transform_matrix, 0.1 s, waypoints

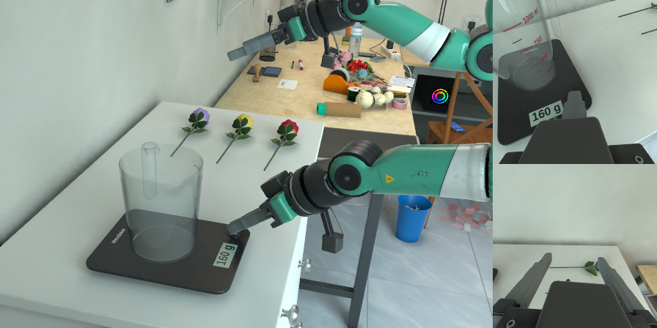R 473 -249 242, 88 -9 -47, -10 -99 0, 80. L 402 60 37, 70 -24 -67, -33 -94 0, 0. Camera 260 735 500, 17 -88 -45, -97 -22 5
right matrix: 0.464 -0.102 0.880 0.473 -0.048 -0.995 -0.090 -0.249 0.884 0.000 -0.467 0.242; gripper: 0.080
left matrix: 0.635 -0.328 0.699 0.402 -0.219 -0.945 -0.245 0.060 0.741 0.002 -0.672 0.037; gripper: 0.000

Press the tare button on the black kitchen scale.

right matrix: 0.465 -0.102 0.880 0.474 -0.048 -0.995 -0.090 -0.249 0.884 0.000 -0.467 0.242
left matrix: 0.629 -0.334 0.702 0.402 -0.219 -0.943 -0.252 0.060 0.746 0.004 -0.666 0.028
